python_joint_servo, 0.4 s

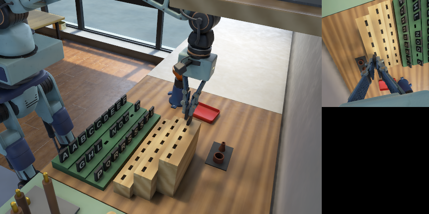R joints -10 60 -19 46 17 76 87, 700 37 239, -1 0 -100, -100 0 1, 8. Torso joints 428. Base. Camera 868 -623 714, -30 76 -58, 91 42 7
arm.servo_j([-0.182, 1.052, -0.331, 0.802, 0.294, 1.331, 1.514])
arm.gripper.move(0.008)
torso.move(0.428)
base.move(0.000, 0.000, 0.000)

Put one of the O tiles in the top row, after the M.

arm.servo_j([-0.184, 1.087, -0.322, 0.864, 0.301, 1.236, 1.500])
arm.gripper.move(0.000)
